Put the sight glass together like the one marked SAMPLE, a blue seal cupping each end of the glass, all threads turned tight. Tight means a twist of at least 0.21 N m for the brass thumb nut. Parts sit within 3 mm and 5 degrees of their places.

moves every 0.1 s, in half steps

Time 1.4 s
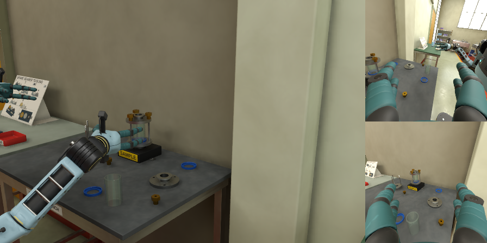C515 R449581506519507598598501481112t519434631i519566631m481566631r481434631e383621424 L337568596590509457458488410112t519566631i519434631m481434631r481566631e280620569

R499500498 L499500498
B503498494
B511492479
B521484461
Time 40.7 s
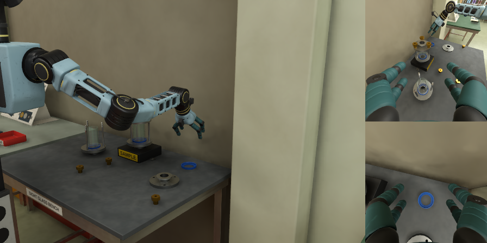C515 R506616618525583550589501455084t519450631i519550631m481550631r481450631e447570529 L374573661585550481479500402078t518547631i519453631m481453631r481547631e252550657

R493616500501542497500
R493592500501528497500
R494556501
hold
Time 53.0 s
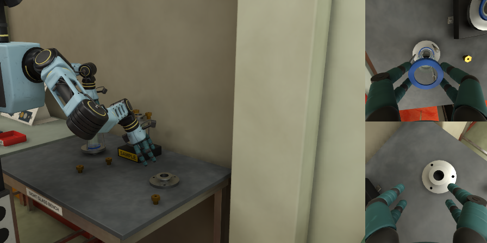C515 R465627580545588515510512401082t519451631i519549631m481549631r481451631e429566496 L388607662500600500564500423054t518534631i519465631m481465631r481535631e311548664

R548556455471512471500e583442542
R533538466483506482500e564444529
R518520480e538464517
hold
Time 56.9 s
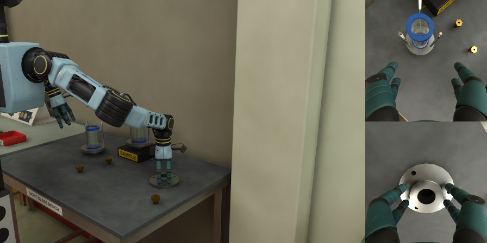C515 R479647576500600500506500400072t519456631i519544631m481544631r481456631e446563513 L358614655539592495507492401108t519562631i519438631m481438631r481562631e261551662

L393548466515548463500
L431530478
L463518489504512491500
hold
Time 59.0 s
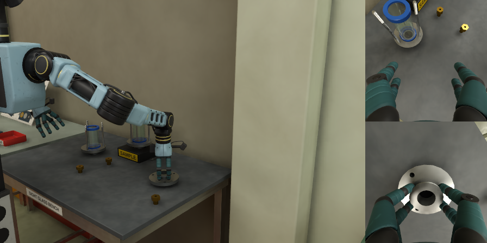C515 R478643577500600500507500400044t519471630i519531631m481531631r481470631e447560512 L345620650552585492485500401108t519562631i519438631m481438631r481562631e244548652

R423414546500472500500
R409418554500462500500
R404426562500454500500
R403436564500452500500
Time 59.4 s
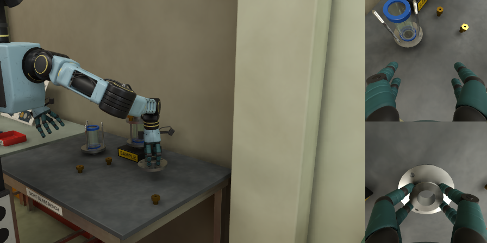C515 R466631585500600500525500403044t519471630i519531631m481531631r481470631e449556512 L345620650552585491485499401108t519562631i519438631m481438631r481562631e244548652

R405440568500450500500
R405444571500450500500
R405446575501448502500
R406448577501448502500
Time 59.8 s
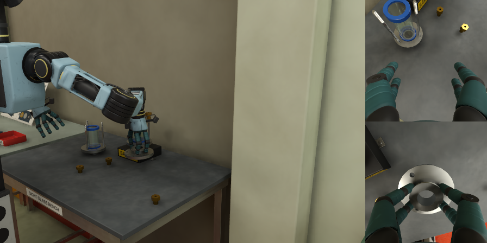C515 R451623596501600499550499414044t519471630i519531631m481531631r481470631e449563519 L345620650552585492485500401108t519562631i519438631m481438631r481562631e244548652

R409450577501450502500
R407450578501450502500
R410452579502450499500
R408452580503450501500e501520607
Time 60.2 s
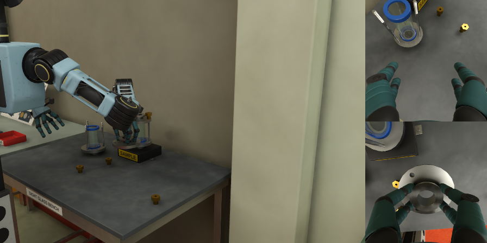C515 R436616608500600499572499431044t519471630i519531631m481531631r481470631e448572533 L345620650552585492485499401108t519562631i519438631m481438631r481562631e244548652

R411454581503450501500e508496612
R412456583501450502500e513474616
R414458582500450500500e509462618
R415458583500450500500e500460618
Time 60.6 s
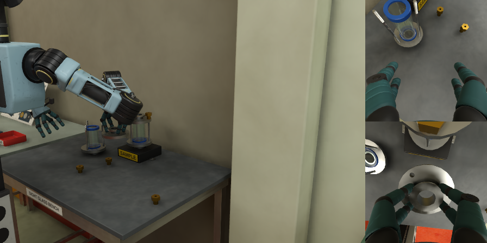C515 R422610622500600499589499454044t519471630i519531631m481531631r481470631e449570552 L345620650552585492485500401108t519562631i519438631m481438631r481562631e244548652

R416460585501450502500e492456619
R417460587501450502500e481460616
R418462588503450501500e472454614
R418464588503450501500e461458611
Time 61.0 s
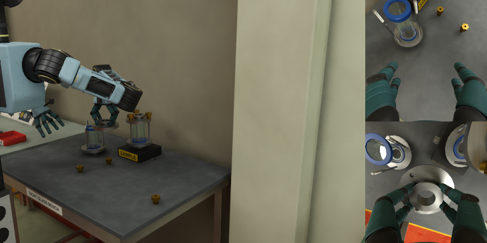C515 R409605636500600499598499481044t519471630i519531631m481531631r481470631e446564571 L345620650552585492485499401108t519562631i519438631m481438631r481562631e244548652

R417466591503450501500
R418470593501452502500
R422474593503458501500
R428482587503468501500
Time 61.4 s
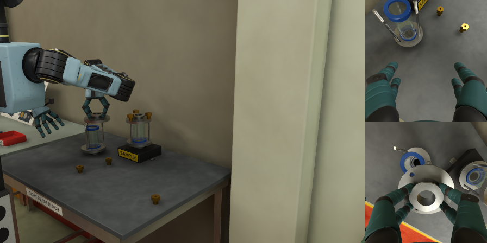C515 R396602651501600499600499507044t519471630i519531631m481531631r481470631e437558588 L344620650552585491485499401108t519562631i519438631m481438631r481562631e244548651

R441494570503480501500
R456506552
R473516530t499515496i501475492m501475492r501525491
R488520514i501475492m501475492r501525491
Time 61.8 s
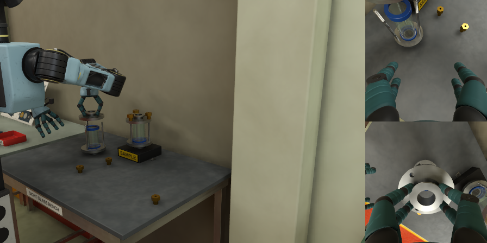C515 R388603661501600499599499516044t519471630i519531631m481531631r481470631e428556596 L344620650552585491485499401108t519562631i519438631m481438631r481562631e244548651

R498514504i501475492m501475492r501525492
R501506497i501475492m501475492r501525492
R500498496501500502500i501475492m501475492r501525492
Ri501475492m501475492r501525492
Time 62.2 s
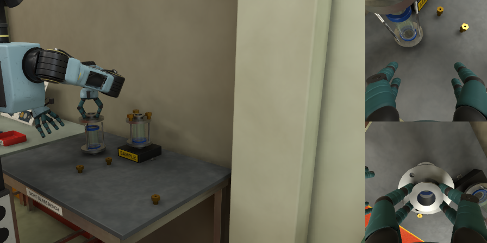C515 R388605662501600500599500516044t519471630i519531631m481531631r481470631e427557597 L344620650552585491485499401108t519562631i519438631m481438631r481562631e244548651

R500494496i501475492m501475492r501525492
Ri501475492m501475492r501525492
Ri502475492m502475492r501525492
Ri502475492m502475492r502525492
R503492493i502475492m502475492r502525492
Ri502475492m502475492r502525492
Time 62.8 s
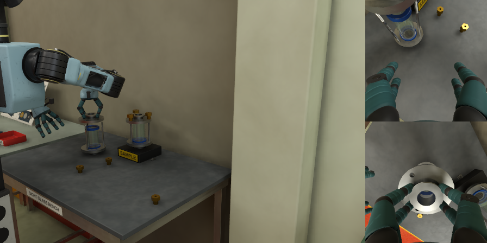C515 R388606662500600500599500516044t519471630i519531631m481531631r481470631e427557596 L344620650552585491485499401108t519562631i519438631m481438631r481562631e244548651

Ri502475492m502475492r502525492
Ri502475492m502475492r502525492
Ri502475492m502475492r502525492
Ri502475492m502475492r502525492
Ri502475492m502475492r502525492
Ri502475492m502475492r502525492
R500496496500502500500i502475492m502475492r502525492
R500500496i502475492m502475492r502525492
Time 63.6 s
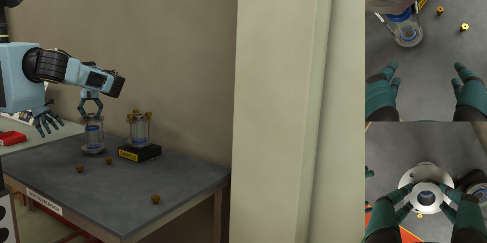C515 R388606662500600500599500516044t519471630i519531631m481531631r481470631e427557596 L344620650552585491485499401108t519562631i519438631m481438631r481562631e244548651

R500504496i502475492m502475492r502525492
R500506496i502475492m502475492r502525492
R500506496i502475492m502475492r502525492
R500506496i502475492m502475492r502525492
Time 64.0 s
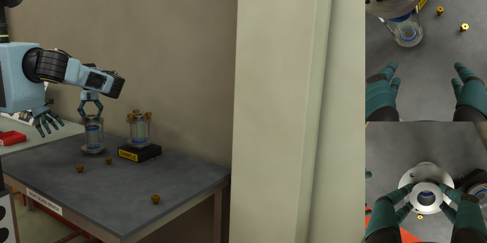C515 R388608662500600499599500515044t519471630i519531631m481531631r481470631e427558596 L344620650552585491485499401108t519562631i519438631m481438631r481562631e244548651

R502506496i502475492m502475492r502525492
R502506496i502475492m502475492r502525492
R502508496i502475492m502475492r502525492
R501512497i502475492m502475492r502525492
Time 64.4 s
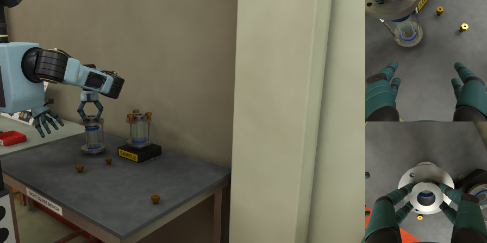C515 R388609662500600500599500516044t519471630i519531631m481530631r481470631e427558596 L344620650552585492485500401108t519562631i519438631m481438631r481562631e244548651

R501516497i502475492m502475492r502525492
R502520496i502475493m502475493r502525493
R502494496i502475493m502475493r502525493
hold
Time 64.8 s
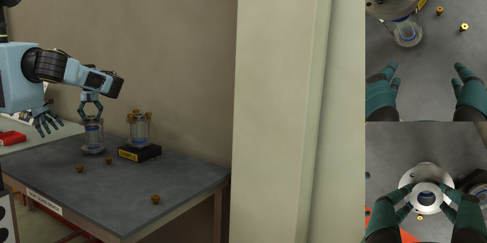C515 R388609662500600500599500516044t519471630i519531630m481531631r481470630e426558596 L344620650552585491485499401108t519562631i519438631m481438631r481562631e244548652

hold
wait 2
R500494496
R500490496
R500484496
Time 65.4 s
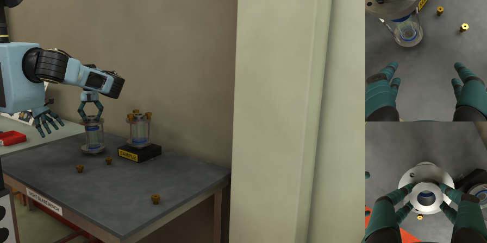C515 R388609662500600499599500515044t519471630i519531630m481531631r481470631e427558596 L344620650552585491485499401108t519562631i519438631m481438631r481562631e244548652

R500478496
R500474496
R500476496
hold
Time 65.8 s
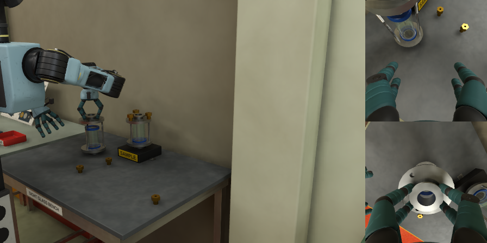C515 R388606662500600500599500516044t519471630i519531630m481531631r481470631e427557596 L344620650552585491485499401108t519562631i519438631m481438631r481562631e244548651

hold
hold
hold
R500494496502504499500
R500496496502508499500
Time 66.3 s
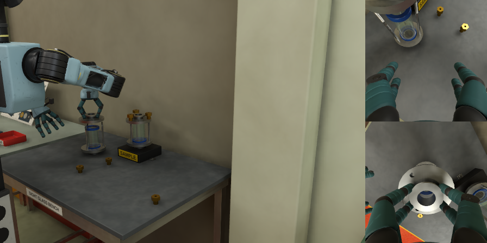C515 R388606662500600500599500515044t519471630i519531630m481531631r481470631e427557596 L344620650552585491485499401108t519562631i519438631m481438631r481562631e244548651

R498500497500510500500
R498504497
R500506496
R500506496
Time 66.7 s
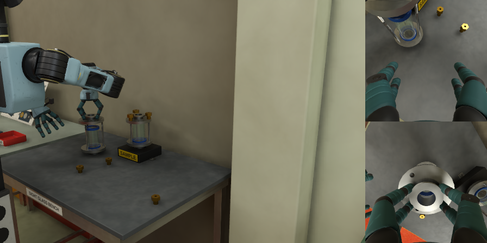C515 R388607662500600499599500511044t519471630i519531630m481531631r481470631e427558596 L344620650552585491485499401108t519562631i519438631m481438631r481562631e244548651

R501506495
R500506496
R501506497
R501506497
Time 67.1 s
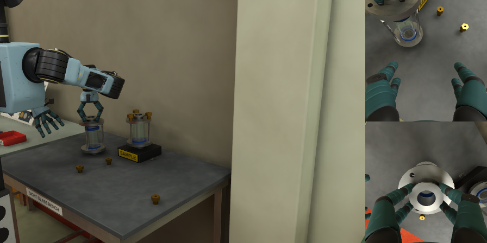C515 R388610662500600499599500511044t519471630i519531630m481531631r481470631e427559596 L344620650552585491485499401108t519562631i519438631m481438631r481562631e244548651

R501506497
R500508496
R500508496
R500508496
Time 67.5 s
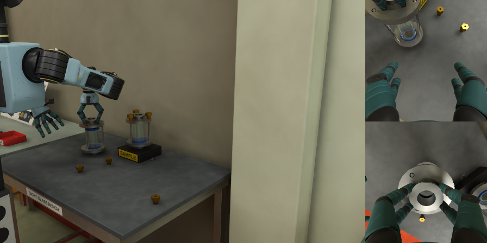C515 R388612662500600499599500511044t519471630i519531630m481531631r481470631e426560596 L344620650552585491485499401108t519562631i519438631m481438631r481562631e244548651

R500506496
R500506496
R500506496
R500506496
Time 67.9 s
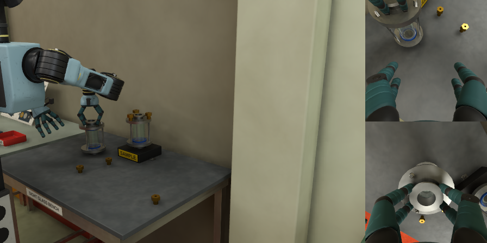C515 R388614662500600499599500511044t519471630i519531630m481531631r481470631e426560596 L344620650552585491485499401108t519562631i519438631m481438631r481562631e244548651

R502504496
hold
hold
hold
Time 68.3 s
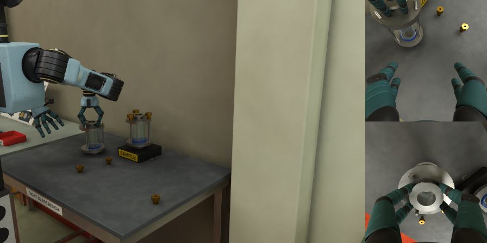C515 R388615662500600500599500511044t519471630i519531630m481531631r481470631e426561595 L344620650552585491485499401108t519562631i519438631m481438631r481562631e244548651

R500502496t499511497i500481495m500481495r500519495
Rt500504499i500493499m500493499r500507499
Rt500499500i500501500m500501500r500499500
Rt500497500i500503500m500503500r500497500
R501502497t500495500i500505500m500505500r500495500
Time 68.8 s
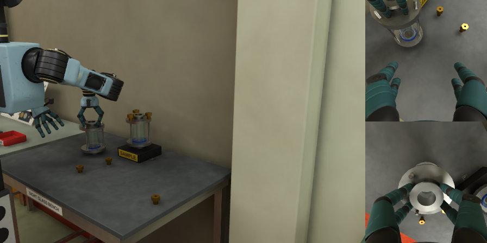C515 R388615662500600500599500511049t519469630i519534630m481533631r481468631e426561595 L344620650552585491485499401108t519562631i519438631m481438631r481562631e244548652

Rt499488500i500511500m500511500r500488500
Rt499487500i500512500m500512500r500486500
Rt499488500i500512500m500512500r500487500
Rt500497501i500509500m500508500r500490500
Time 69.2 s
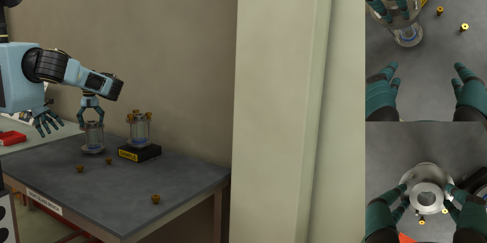C515 R388615662500600500599500511074t518455630i519545631m481545631r481456631e426561595 L344620650552585491485499401108t519562631i519438631m481438631r481562631e244548652

Rt500502501
Ri500499500m500499500r500499500
Rt500508500i500487500m500488500r500513500
R502496496t500515499i500475499m500476499r500526499
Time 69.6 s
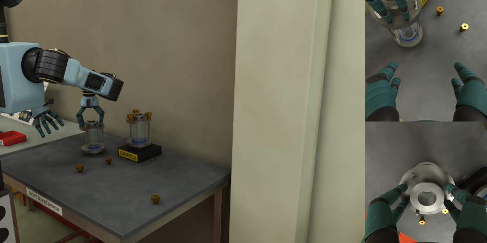C515 R387615662500600500599500511067t519459631i519542631m481542631r481458631e426561595 L344620650552585491485499401108t519562631i519438631m481438631r481562631e244548652

R502482496t500520498i500469496m500469496r500532496
R501462495502500499500t500512498i500480497m500480497r500519497
R501434486501498502500t500490500i500512500m500512500r500487500
R500412465503494505500t500487501i500514500m500515500r500485500
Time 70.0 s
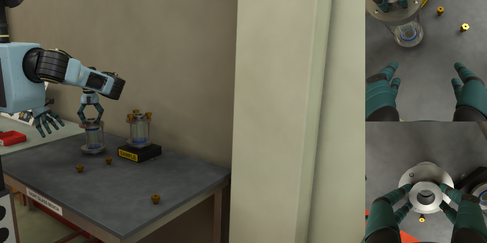C515 R388610661500600500599500511056t519463630i519535631m481534631r481465631e427560595 L345620651552585491485499401108t519562631i519438631m481438631r481562631e244548651

R503426424505484513500t500487501i500516500m500517500r500485500
R508462384509474523500t500495500i500507500m500507500r500494500e581524410
R513504357512464528500t500501500i500501500m500501500r500501500
R516534346514460531500t500503500i500497500m500497500
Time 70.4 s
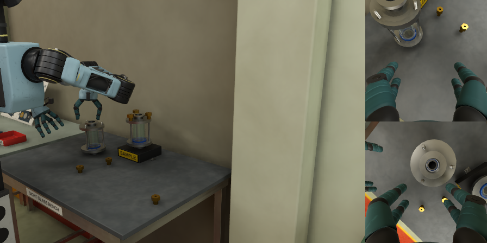C515 R389604645488599506596510526073t519456631i519545631m481545631r481456631e439561584 L344620650552585491485499401108t519562631i519438631m481438631r481562631e244548652

R516554346515460533500
R514566347515460533500
R514576352518460534500
R517584357521462532500
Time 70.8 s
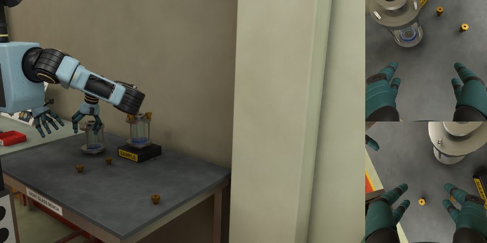C515 R391614621469594511585523547069t519458631i519543631m481543631r481458631e450565556 L344620650552585491485499401108t519562631i519438631m481438631r481562631e244547652

R522594364523462531500
R525598374524466528500
R524590395519474521500
R520576421513484513500
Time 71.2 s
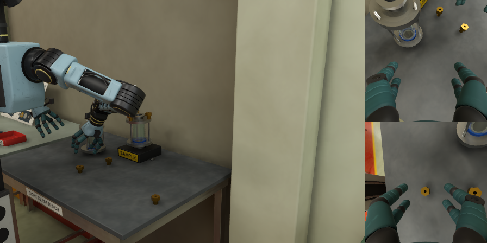C515 R394629603453587515571527565069t519458631i519543631m481543631r481458631e453560531 L345620650552585491485499401108t519562631i519438631m481438631r481562631e244548652

R514548452
R506526475
hold
R500502496
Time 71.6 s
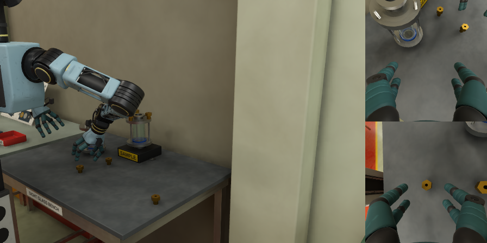C515 R395633598451586515570527566069t519458631i519543631m481543631r481458631e453558526 L345620650552585491485499401108t519562631i519438631m481438631r481562631e244548652

hold
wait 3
R498500501
R497500502
hold
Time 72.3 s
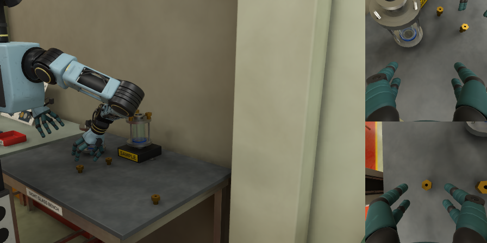C515 R395634599452586515570527566069t519458631i519543631m481543631r481458631e453558526 L345620650552585491485499401108t519562631i519438631m481438631r481562631e244548652

hold
hold
R488504500496498486500t500506500i500494500m500494500r500506500
R477510504491498473500t500512500i500488500m500488500r500512500
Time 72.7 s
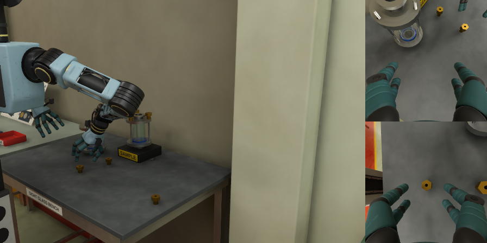C515 R395634599454588514570526567064t519461631i519540631m481540631r481460631e453558527 L345620650552585492485500401108t519562631i519438631m481438631r481562631e244548652

R466516509485498455500t500512500i500488500m500488500r500512500
R463520513483500445500t500512500i500488500m500488500r500512500
R466522513482502439500t500511500i500488500m500488500r500512500
R472526512484502438500t500503499i500496499m500496499r500504499
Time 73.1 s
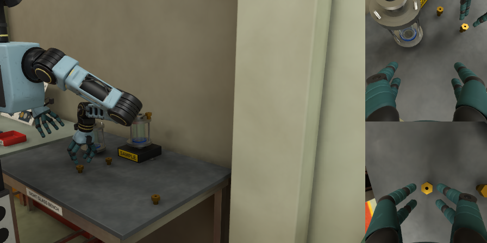C515 R390638600481598505575512565034t519476631i519526631m481526631r481474631e450569538 L345620650552585492485499401108t519562631i519438631m481438631r481562631e244548652

R479532508487502450500t500509498i500487497m500487497r500513497
R488538503491500466500t500502499i500497499m500497499r500503499
R493538500t500509498i500488497m500488497r500512497
R498534497t500499501i500501501m500501501r500499501
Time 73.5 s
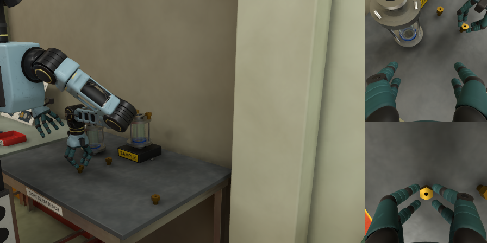C515 R388644601499600500576501565020t519482629i519518629m481518629r481483629e443577549 L344620650552585491485499401108t519562631i519438631m481438631r481562631e244548652

R501522497t500504499i500494499m500494499r500506499
Rt500497501i500504502m500504502r500496502
Rt500498501
hold
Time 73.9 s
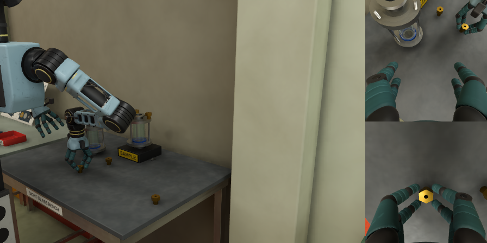C515 R388646601500600500576500565024t519480631i519520630m481520631r481481631e443578549 L344620650552585491485499401108t519562631i519438631m481438631r481562631e244548652

R499500498
hold
Rt500505500i500496500m500496500r500504500
hold
Rt500505500i500496500m500496500r500505500
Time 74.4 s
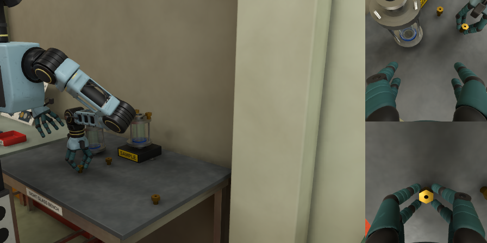C515 R388646601500600500576500565018t519483631i519518631m481518631r481483631e443578549 L344620650552585491485499401108t519562631i519438631m481438631r481562631e244548652

Rt500505500i500496500m500496500r500505500
Rt500505500i500496500m500496500r500504500
Rt500505500i500496500m500496500r500505500
Rt500505500i500496500m500496500r500505500
